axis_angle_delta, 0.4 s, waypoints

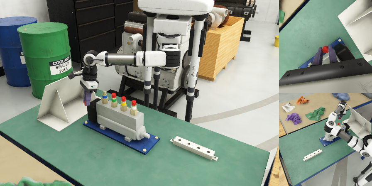R 734 -298 199, 16 -13 -98, -66 -75 0, 19. Base. Camera 1612 250 809, -83 -26 -48, -30 95 1

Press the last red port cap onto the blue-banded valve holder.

position: -7.0 4.6 5.3; rotation: -0.72 0.70 -0.03 0.5; gripper: 0.0
